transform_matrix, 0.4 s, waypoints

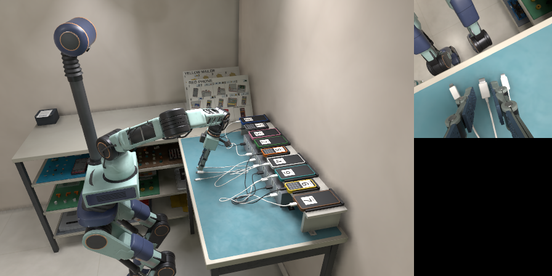R 407 56 53, -34 9 -94, 25 97 0, 28. Base. Camera 191 -1113 871, 18 85 -49, 97 -23 -4
matrix: -0.907 0.249 -0.340 0.407 0.231 0.969 0.092 0.056 0.353 0.004 -0.936 0.053; gripper: 0.028
base: 0.000 0.000 0.000

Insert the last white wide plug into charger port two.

matrix: -0.907 0.249 -0.340 0.407 0.232 0.968 0.092 0.056 0.352 0.005 -0.936 0.027
